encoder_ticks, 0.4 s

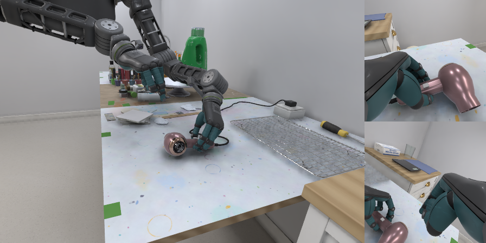R joints 74 -2 -101 70 -162 43 -87, 598 220 176, 25 33 -91, 88 31 35, 0, tips 21 44 80, 18 46 124, 6 44 74, -10 40 66. L joints 16 20 4 71 56 -56 -14, 606 323 29, 4 -49 -87, -100 2 -5, 24, tips 14 -27 124, 23 -66 125, 6 -67 125, -10 -44 55. Torso joints 533. Camera 1087 80 308, -86 35 -36, 36 93 4
2886,2029,901,2850,200,2538,1054,0,21,44,80,18,46,124,6,44,74,-10,40,66,2227,2275,2098,2853,2681,1410,1887,24,14,-27,124,23,-66,125,6,-67,125,-10,-44,55,533

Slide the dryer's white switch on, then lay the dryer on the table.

2893,2045,902,2870,207,2542,1051,0,21,44,80,18,48,125,6,44,75,-10,40,66,2229,2273,2098,2844,2683,1416,1880,9,18,-52,116,22,-53,121,5,-54,120,-10,-44,55,533
